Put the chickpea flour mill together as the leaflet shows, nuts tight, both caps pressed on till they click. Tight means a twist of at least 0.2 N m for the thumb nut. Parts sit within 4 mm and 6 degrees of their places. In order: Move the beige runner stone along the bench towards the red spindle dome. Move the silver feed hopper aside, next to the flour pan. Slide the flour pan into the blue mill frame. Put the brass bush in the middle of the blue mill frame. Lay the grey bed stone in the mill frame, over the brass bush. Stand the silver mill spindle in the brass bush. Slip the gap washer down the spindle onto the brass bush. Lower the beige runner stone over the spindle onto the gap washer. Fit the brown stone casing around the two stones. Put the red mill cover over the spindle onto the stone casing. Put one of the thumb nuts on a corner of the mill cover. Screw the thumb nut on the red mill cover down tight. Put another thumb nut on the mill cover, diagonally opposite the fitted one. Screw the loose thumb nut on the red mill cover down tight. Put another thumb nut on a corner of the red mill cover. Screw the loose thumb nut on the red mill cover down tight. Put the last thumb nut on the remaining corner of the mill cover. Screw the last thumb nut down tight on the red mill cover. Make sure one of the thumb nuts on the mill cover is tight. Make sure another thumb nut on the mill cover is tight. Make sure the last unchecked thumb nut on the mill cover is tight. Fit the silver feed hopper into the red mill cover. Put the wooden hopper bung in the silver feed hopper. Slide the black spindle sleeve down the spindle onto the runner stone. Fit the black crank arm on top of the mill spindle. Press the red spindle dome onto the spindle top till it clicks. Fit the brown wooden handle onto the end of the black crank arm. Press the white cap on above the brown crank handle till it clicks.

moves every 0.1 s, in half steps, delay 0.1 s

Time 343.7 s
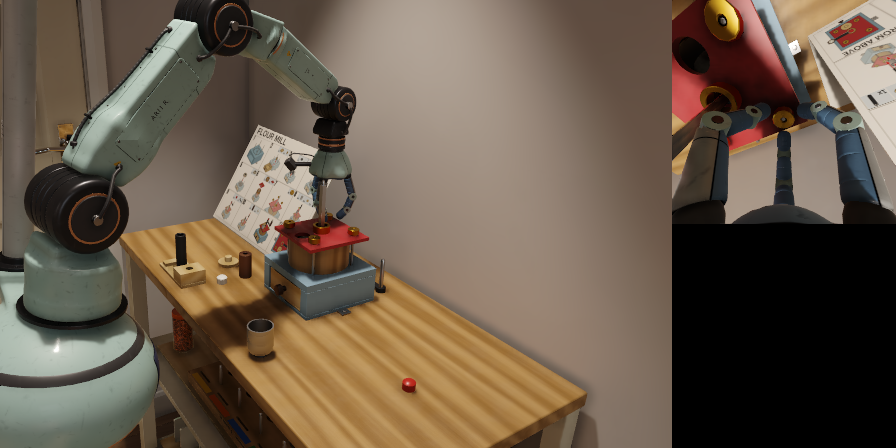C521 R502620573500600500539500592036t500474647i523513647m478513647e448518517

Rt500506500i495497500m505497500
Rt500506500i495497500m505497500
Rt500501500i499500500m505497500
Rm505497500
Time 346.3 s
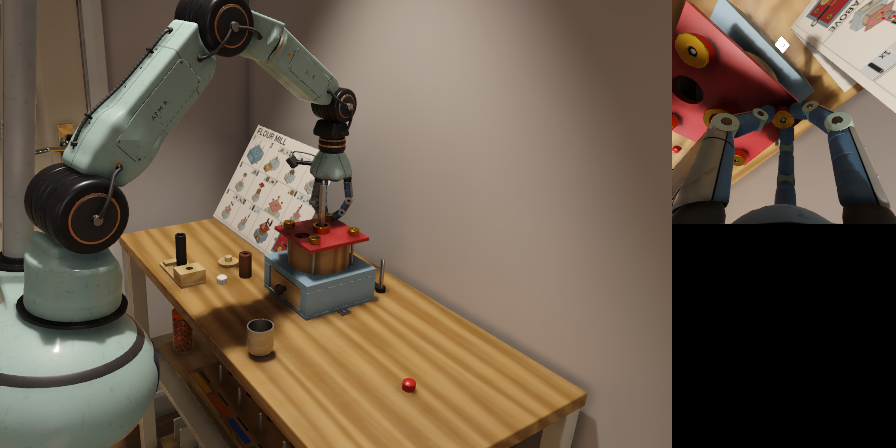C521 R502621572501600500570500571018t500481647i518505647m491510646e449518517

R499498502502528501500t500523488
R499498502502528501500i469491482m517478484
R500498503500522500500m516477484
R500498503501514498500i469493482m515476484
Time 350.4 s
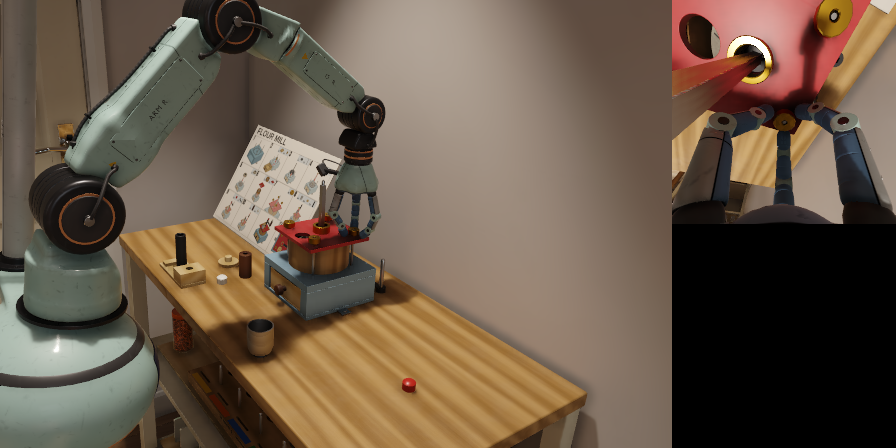C521 R515621551500600500591500542029t500479647i520511647m480511647e453516508

Rt500506500i495497500m505497500
Rt500501499i499500499m506497499
Rt500508496i491494495m509495495
Rt500516492i481489489m518489489
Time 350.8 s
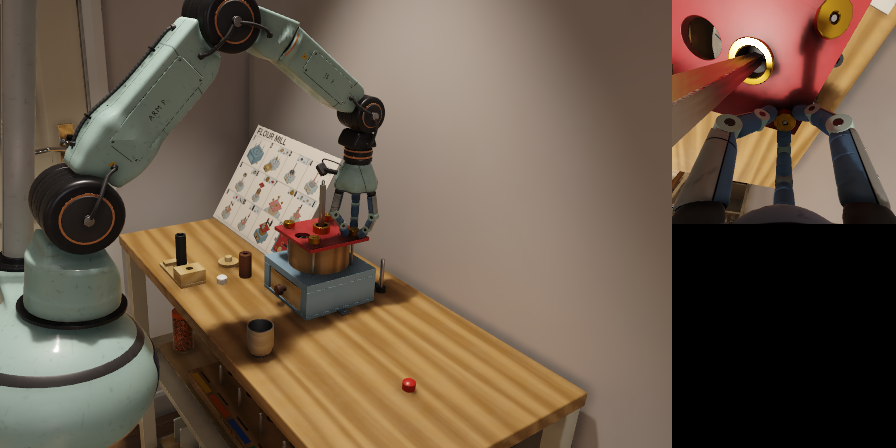C521 R515621551500600500591500542022t500482648i517510648m484509648e453516508

Rt500520490i476486485m522487485
Rt500517491i480489488m519489488
Rt500516492
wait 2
R500498500500516500500
R500498500500532500500
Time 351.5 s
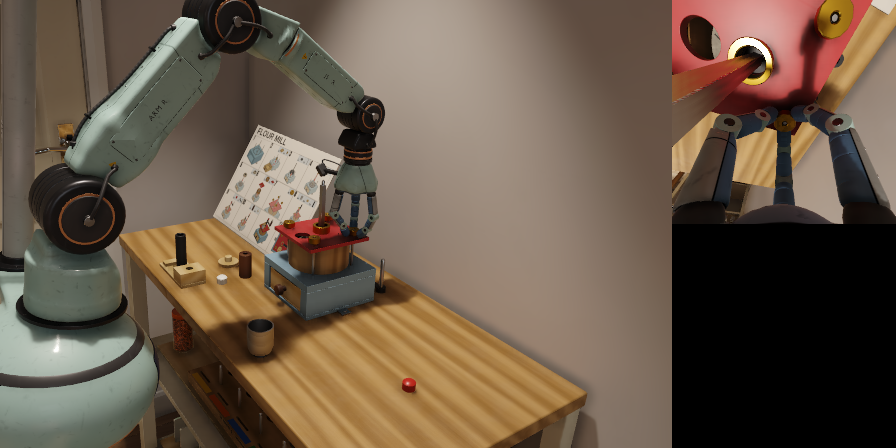C521 R515621551500600500591500542018t500484647i516509647m485509647e453516508

R500498500500540500500
R500498500500538500500t500517492i477491488m519486488
R500498500500534500500t500519490i474491485m520484485
R502498501500530500500t500520489i471492483m521481483
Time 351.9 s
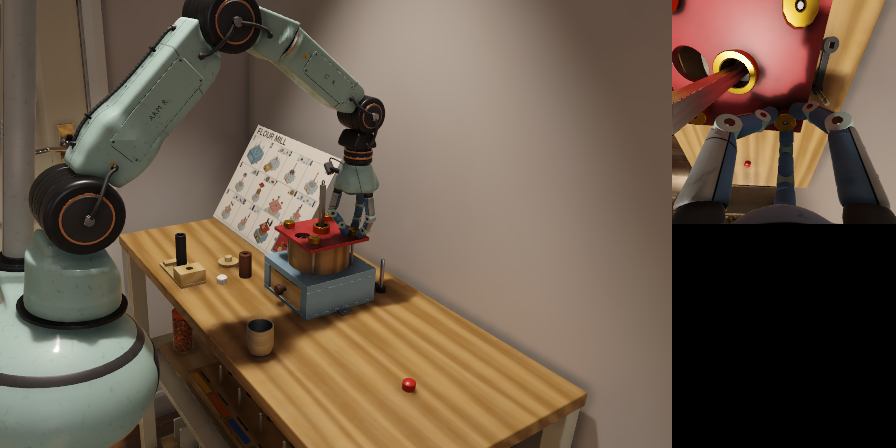C521 R515621551500600500599500514018t500484647i518505647m487512646e453516508

R502498501500530500500t500521488i469492482m522479482
R502498501501528498500i468494482m521478483
R502498501501520498500m520477483
R502498501500514500500i467496482m519475483
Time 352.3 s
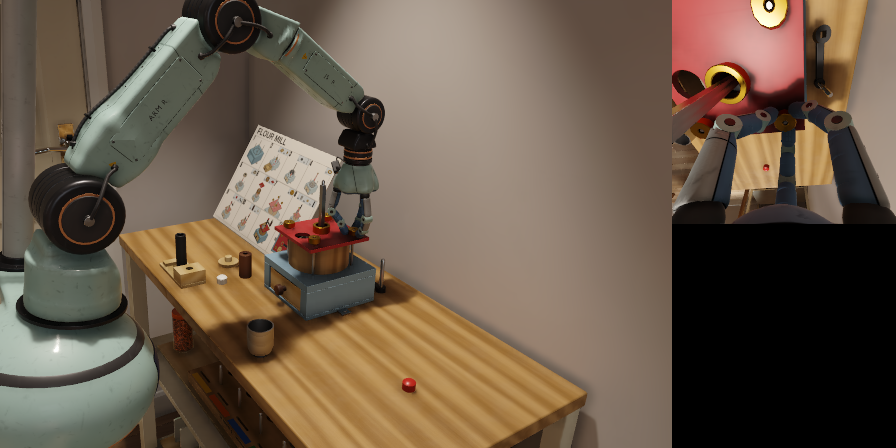C521 R515621551500600500600500494018t500484646i519504646m489513646e453516508

R502498501500512500500
R502498501500512500500t501521488i466497482m517473483
R502498501500510500500
R500498500500510500500
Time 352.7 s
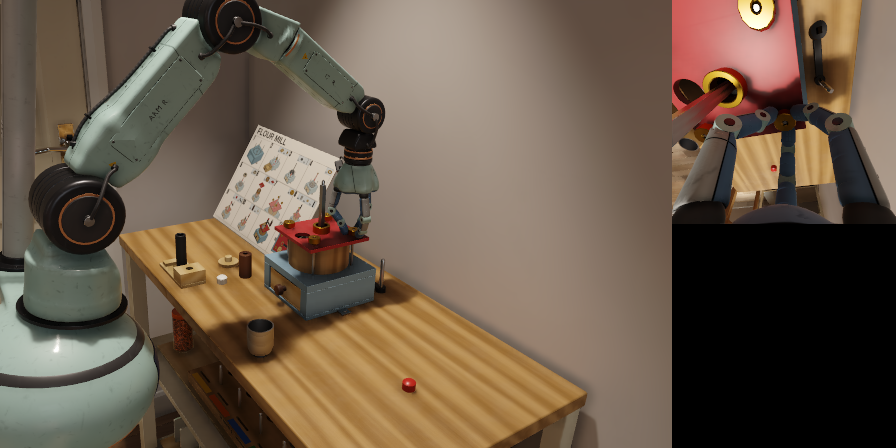C521 R515621551500600500599500486018t500484647i516508646m489513646e453516508

R500498500500512500500t501522488i470492482m516472483
R500500500500498500500
R500500500500494500500
hold
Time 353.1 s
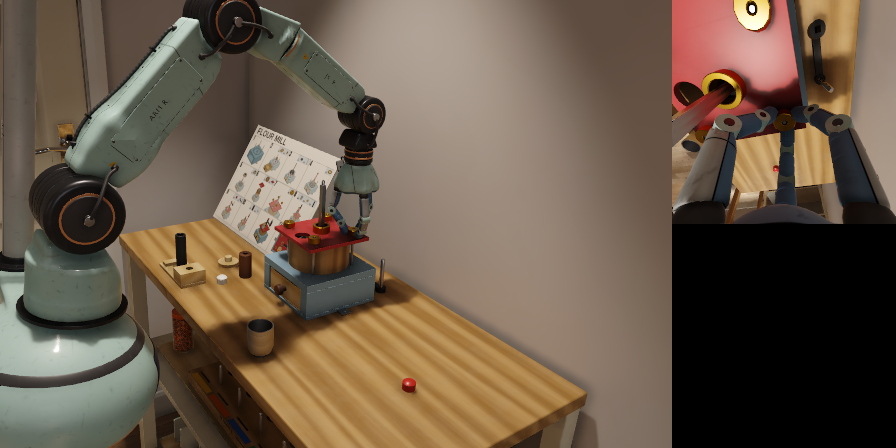C521 R515621551500600500599500485018t500483647i515509646m488512646e453516508

Rt501522488m516471482
hold
R500500500500498500500t501518491i477490487m515476486
R500500500500468500500t500507497i490497496m507492496
R499498502498436499500t500499500i501501500m500501500
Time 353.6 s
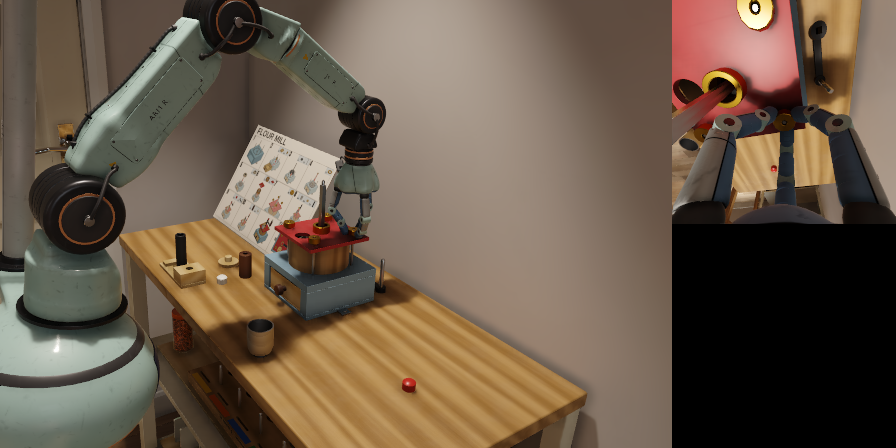C521 R515621551500600500599500487018t500483647i515509646m488512646e454516508

R499498502498448499500t500497500i503501500m498502500
R500500500500478500500t500495500i505501500m497503500
Rt500490499i509503499m492504499
Rt500493500i508503500m492502500
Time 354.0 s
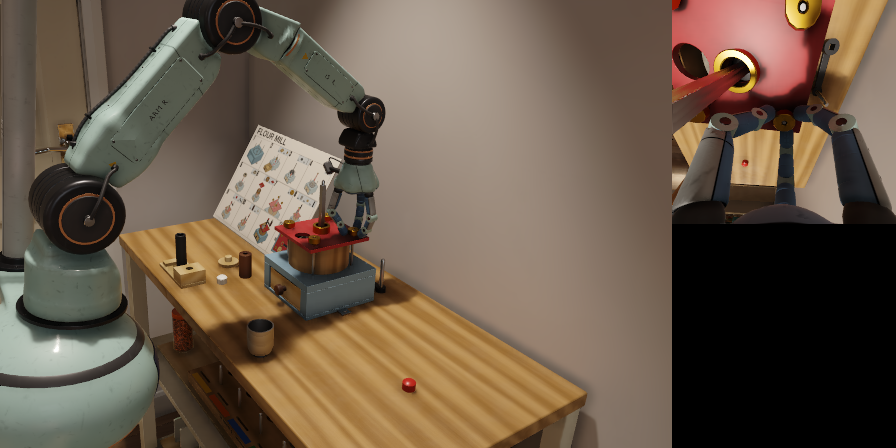C521 R515621551500600500598500520027t500478647i518512647m484513647e453516508

R500498500t500496500i504502500m494500500
R500488500i501500500
R500472500
R500444500
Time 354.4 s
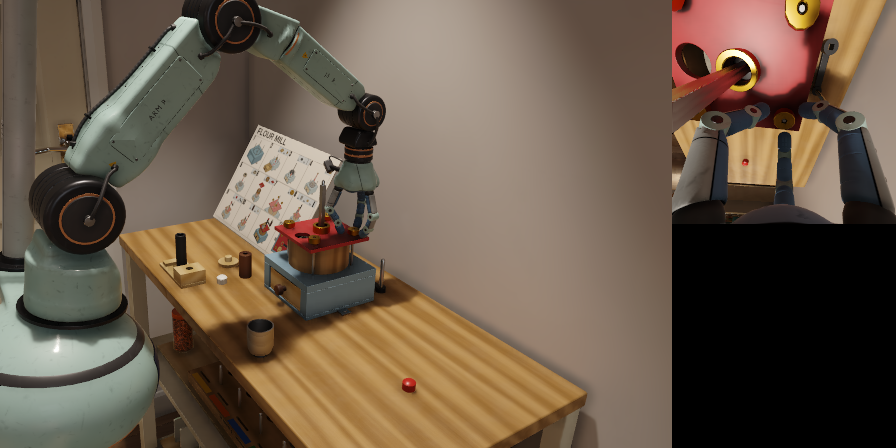C521 R515619551500600500598500520038t500473647i524514646m477514647e453516508

R500416500
R496394502
R490386503
R462404506
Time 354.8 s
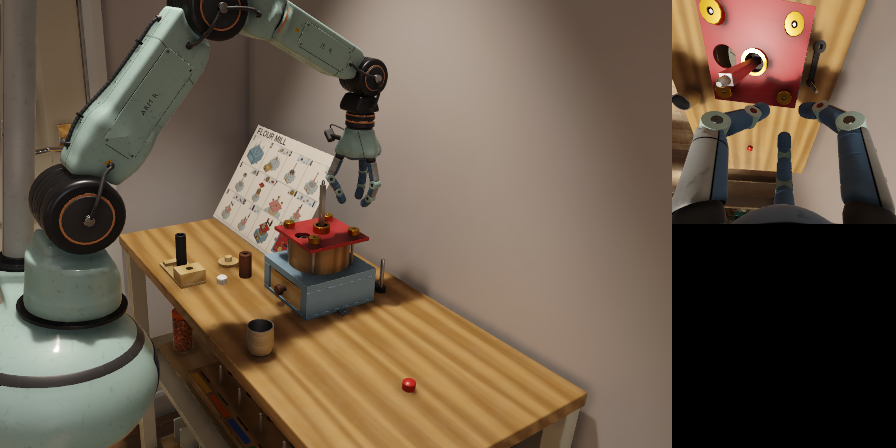C521 R515603552500600500598500520038t500473647i524514646m477514647e448511504

R426430514
R400468519
R390506521
R396540521
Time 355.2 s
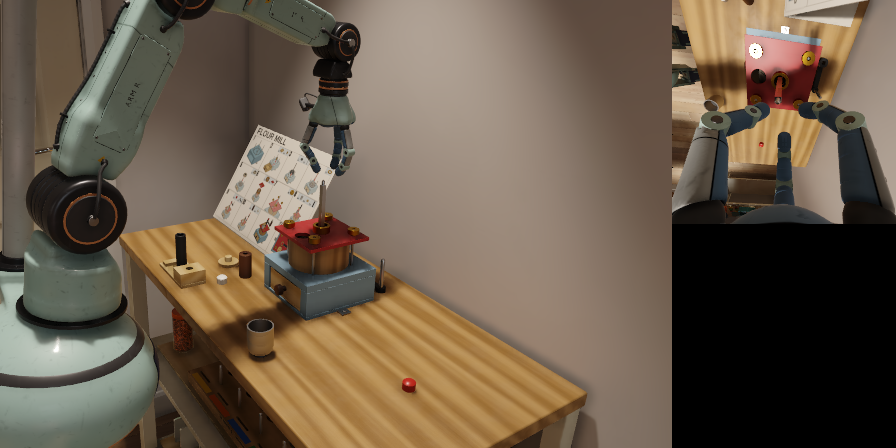C521 R501587554501600500598500519038t500473647i524514646m477514647e437503500

R408564518
R435588513
R468604506
R492598501
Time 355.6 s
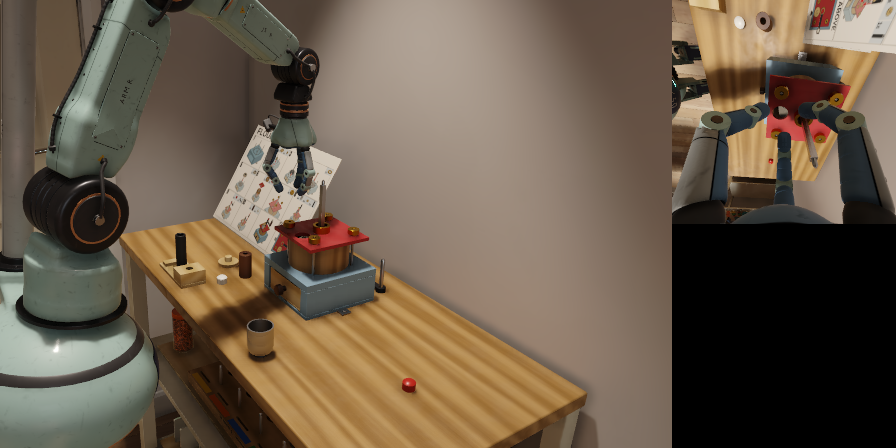C521 R481603558500600500598500520038t500473647i524514646m477514647e430500499

R500578500
R500554500
R498540499t500503500i499499500m502499500
R498524499t500506500i496498500m504497500
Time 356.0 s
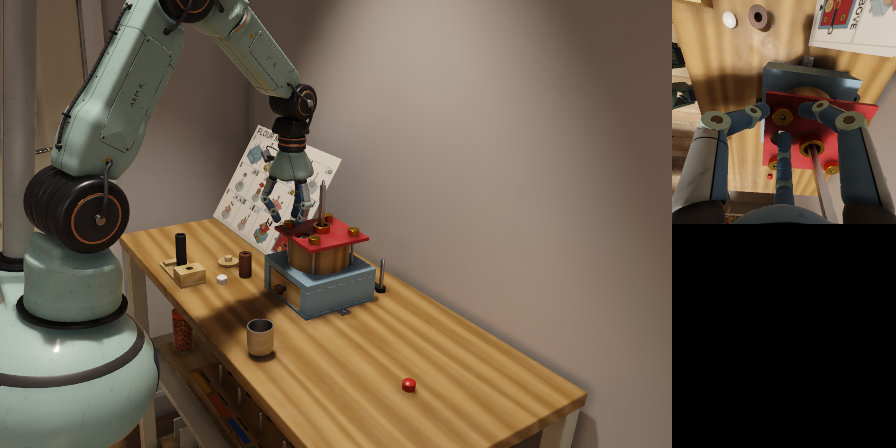C521 R481619559500600500598500519038t500473647i524514646m477514647e435504505

hold
Rt500506500i496498500m504497500
Rt500505500i496498500m504497500
Rt500506500i496498500m504498500
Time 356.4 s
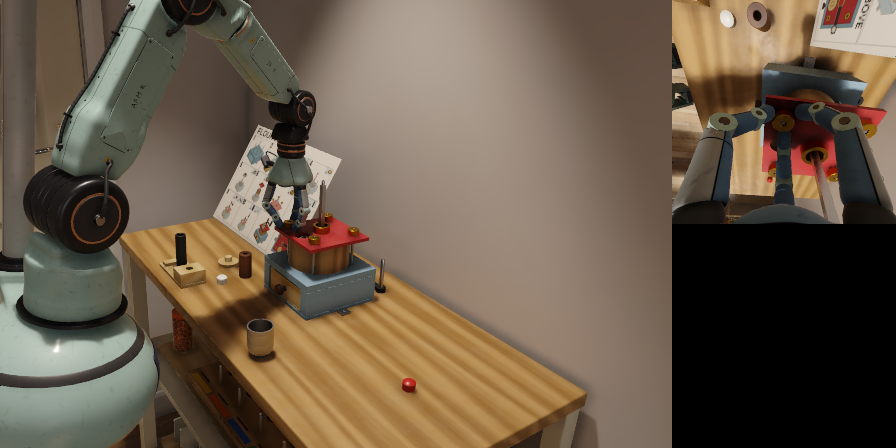C521 R480621558500600500598500519027t500480647i520511646m481511647e436505506

Rt500500499i496498500m504498500
Ri496498500m501500500
Ri496498500
Rt500502500i499499500m503498499
Rt500510496i491495495m512493494
Rt500514494i485492491m518490490
Rt500515493i483490490m520489489
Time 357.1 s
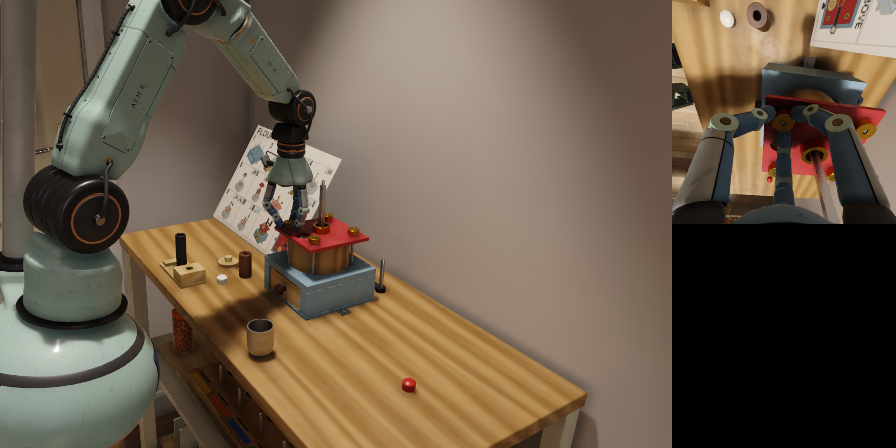C521 R480621558500600500598500519020t500481646i515508646m484509647e436505506

Rt500515493i483490490m520489489
hold
Ri483491490
Rm520489488
hold
R500500500500512500500
R500500500500528500500
R500498500500536500500m519489489
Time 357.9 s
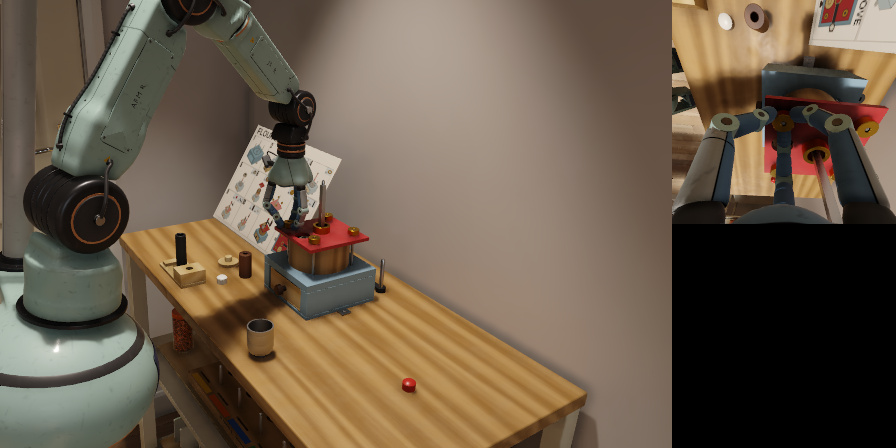C521 R480621558500600500599500513019t500482646i515508646m485509646e436505506

R502498501500538500500
R502500501501536498500i480493489m518486488
R500498500501532498500t500516491i477493487m520484486
R500498500500530500500t500519490i474493485m521481484
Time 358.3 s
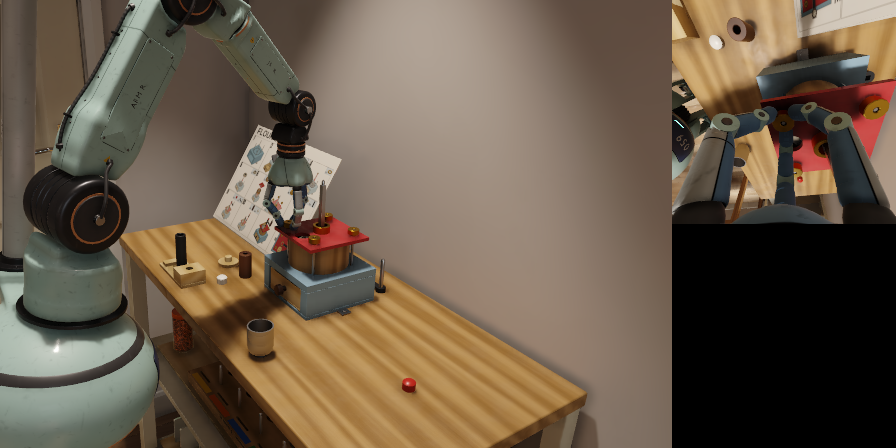C521 R481621558500600500599500489018t500482646i516505646m487511646e436505506

R502498501500528500500i472494483m522479482
R502498501500528500500t500519490i471495483m521478483
R500498500500528500500i471496484
R500498500500524500500i471497484m520477483
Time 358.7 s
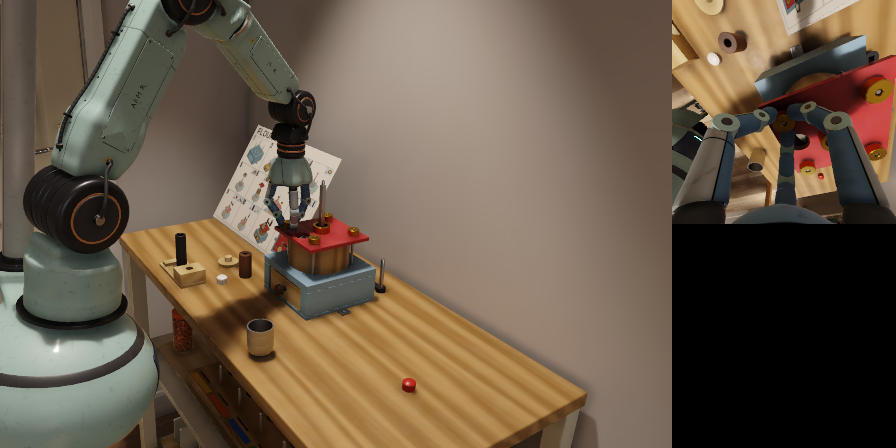C521 R481621558500600500594500466018t500483646i516503645m488512646e436505506

R500498500500516500500
R500498500500512500500i470498483m520475482
R500498500500510500500
R500498500500510500500i470499483m519474482
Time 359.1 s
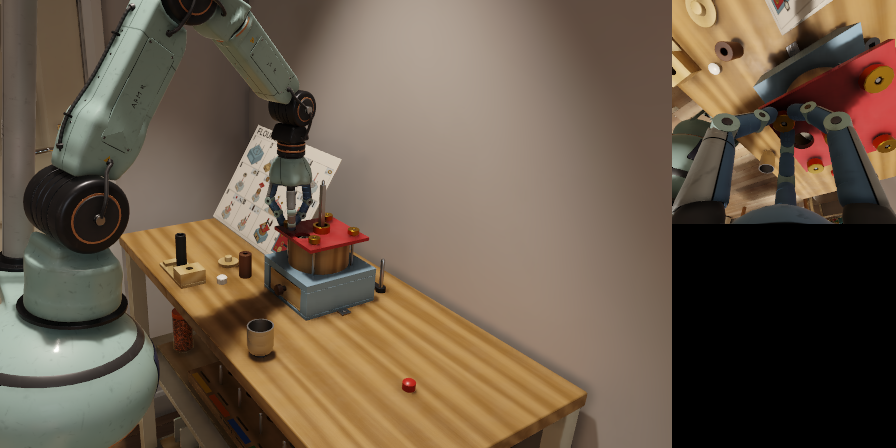C521 R481621558500600500590500456018t500483646i516504645m488512646e436505506

R500498500500510500500
R500498500500512500500i469500484m518473482
R500498500500512500500
R500498500501510498500t501519490i469502484m518472482
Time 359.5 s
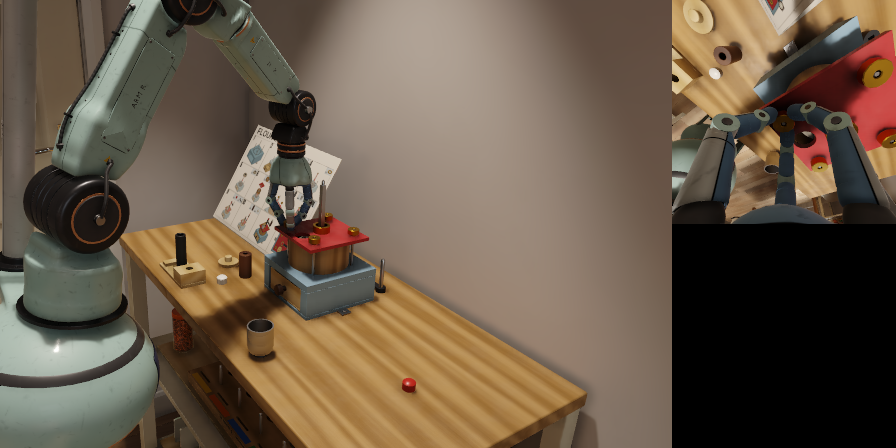C521 R481621559500600500587500451018t500483646i516504645m487512646e436505506

R500498500501510498500
R500498500500512500500
R500498500500512500500t501519490i469502483m518471481
R500500500500496500500
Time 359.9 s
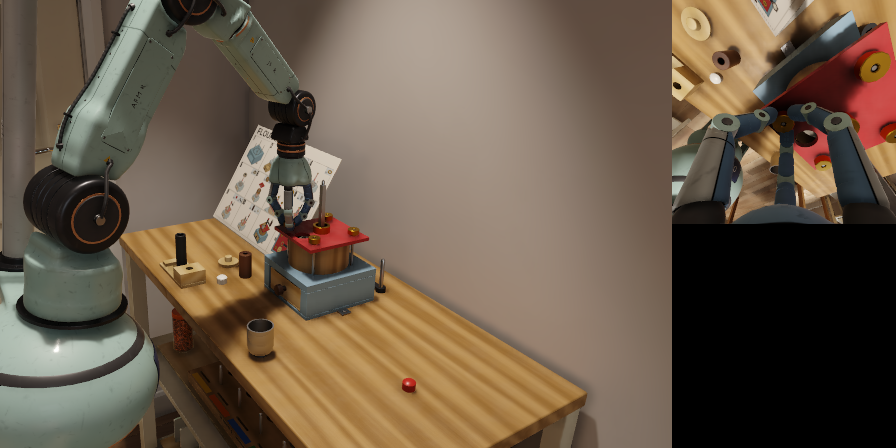C521 R481621559500600500583499445018t500483646i515504645m487512646e436505506

Rt501519490i469503484
hold
hold
Rt501519490m519471481
R498500499500490500500t501512495i481498491m515482489
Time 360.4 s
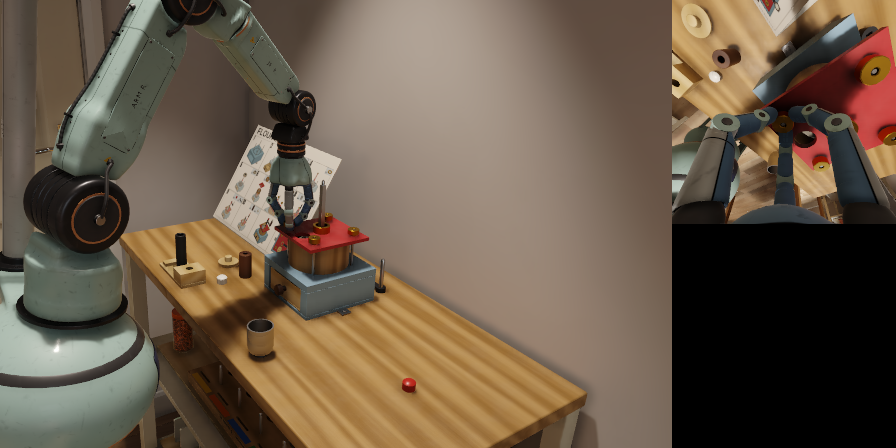C521 R481621559500600500585499447018t500483646i514506645m485511646e436505506

R498498496500454500500t500502499i496500499m502496499
R498498493502436501500t500498500i501501500m499501500
R499498494502460501500t500496500i503502500m497502500
R500498497500488500500t500493500i507504500m493505500
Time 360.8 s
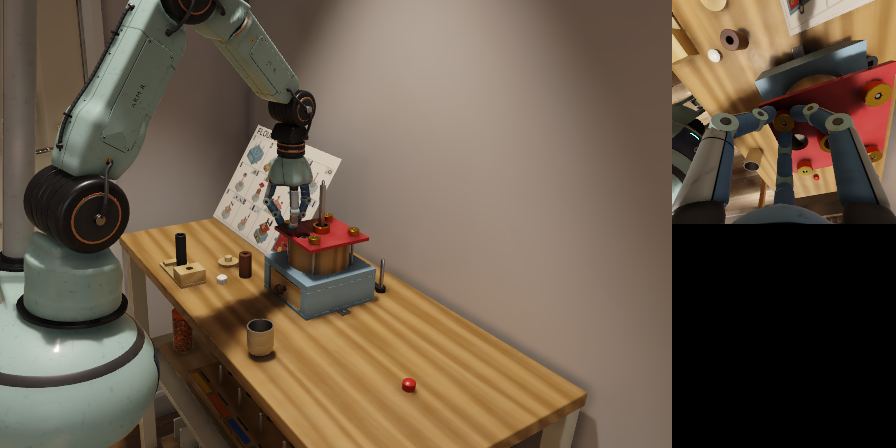C521 R480621558500600500597500476022t500481646i517508646m484511647e436505506

Rt500492500i507505500m493503500
R500500500t500495500i506505500
R500498500t500495500i505504500m495501500
R500484497t500486500i512508500m487506500
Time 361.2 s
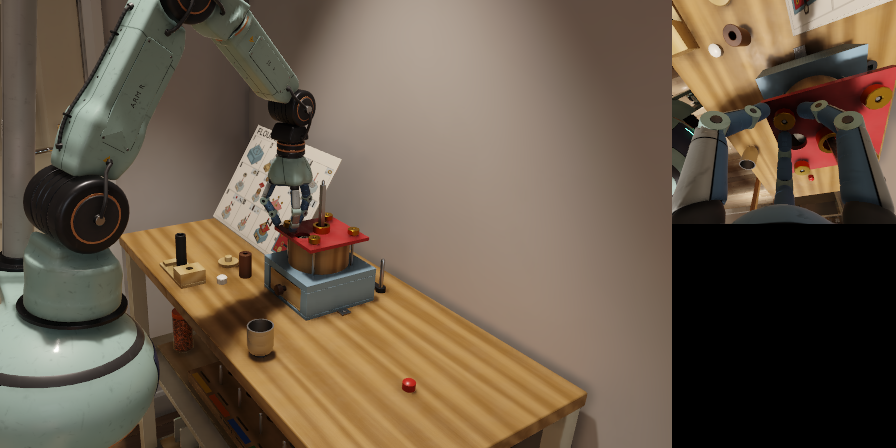C521 R480621558500600500598500478038t500473646i524513646m477514647e436505506

R499470492
R495462461
R491462427499500502500
R487474399499502504500
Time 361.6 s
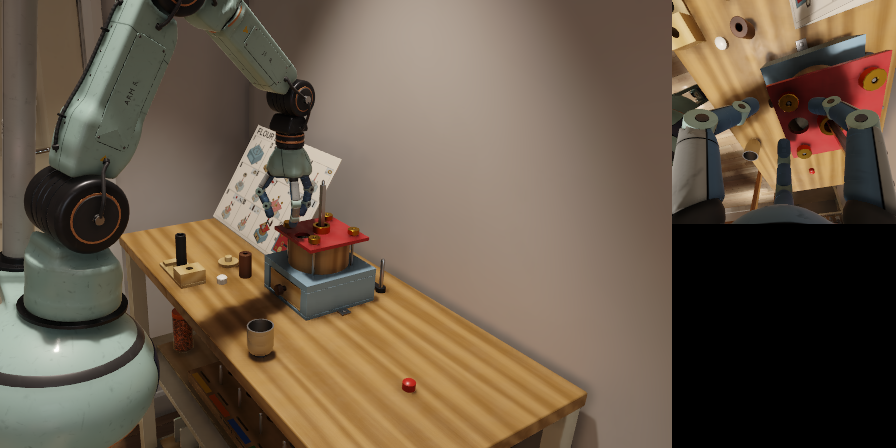C521 R480615554500600500598500478063t500460646i534519646m466520647e433502501

R486490383
R487500379498502503500
R486502381496502505500
R484500379
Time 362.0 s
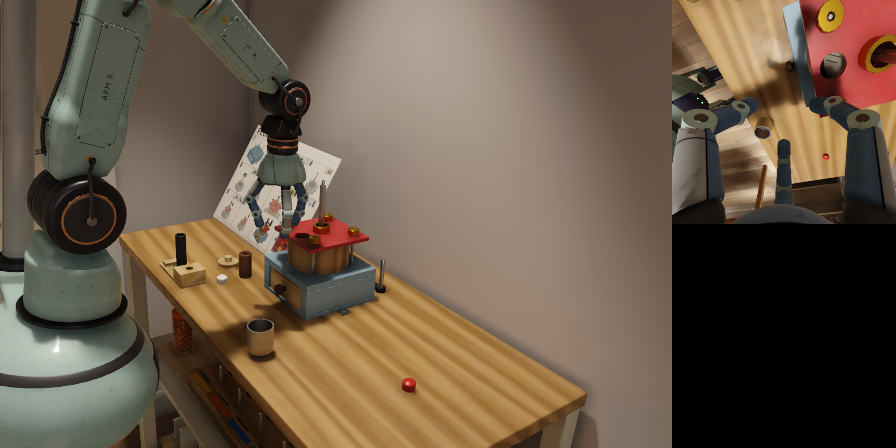C521 R476612528498600500597502477065t500459646i535520646m465520647e424496488

R484504379496500505500
R485520382496502505500
R488540392
R491566420496500502500
